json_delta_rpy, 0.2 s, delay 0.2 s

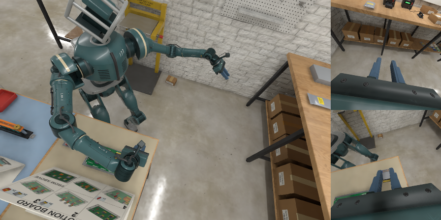R 549 -142 115, -36 63 -69, 87 50 1, 21. L 527 642 121, 77 33 -55, 40 -92 1, 27. Base. Camera 771 -320 888, -33 45 -83, 67 73 13

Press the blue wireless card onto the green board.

{"right": {"grip": 0.00}, "base": {"forward": -1.6, "left": 17.4, "turn_left": -2.5}}
